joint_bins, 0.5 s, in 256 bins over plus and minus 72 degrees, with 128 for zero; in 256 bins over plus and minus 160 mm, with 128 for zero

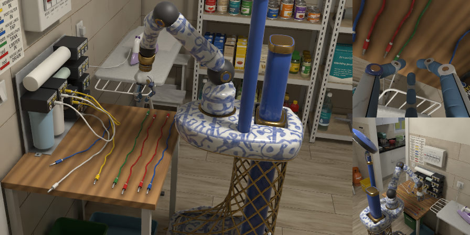R joints -29 41 -59 127 62 41 -77, 420 -127 115, 9 -2 -100, 99 6 9, 25, tips 0 -20 147, 17 10 147, -17 10 147. Torso joints 582. Base. Camera -39 1747 1075, 14 -87 -48, -98 -18 4

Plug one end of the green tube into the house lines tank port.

143 138 135 126 132 130 123 43 128 128 128 128 128 128 128 128 128 128 128 128 128
